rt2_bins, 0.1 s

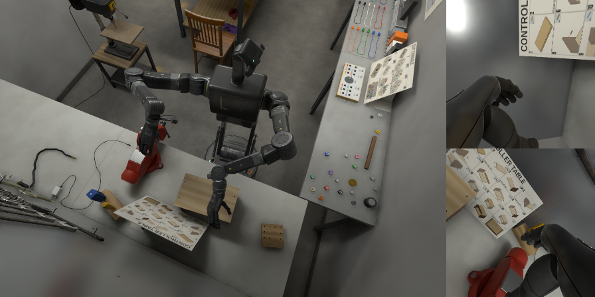R 402 -331 332, 0 -17 -99, 100 0 0, 96, tips 15 -12 123, 21 105 124, 4 106 125, -13 107 121, -28 104 102. L 650 107 288, 47 63 -62, -86 49 -15, 72, tips 15 -4 124, 21 -91 125, 4 -90 125, -13 -91 122, -27 -92 108. Base. Camera 770 153 1380, -39 -12 -91, -28 96 -1

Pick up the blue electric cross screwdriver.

0 128 128 128 128 128 128 1 128 128 128 128 128 128 128 128 128 128 128 128 128 128 128 130 127 130 137 130 116 65 128 128 128 128 128 128 128 128 128 128 128 128 128 128 128 128 128 128
